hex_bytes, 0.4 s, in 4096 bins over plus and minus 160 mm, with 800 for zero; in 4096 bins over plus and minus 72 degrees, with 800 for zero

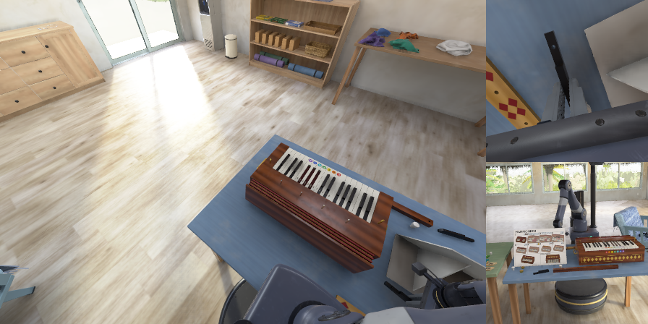R 540 716 5, 1 100 0, 71 -1 70, 10. Base. Camera 775, 0 78 63, 100 0 0

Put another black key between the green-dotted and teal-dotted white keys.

8047FB3D4800800800FFF800800800
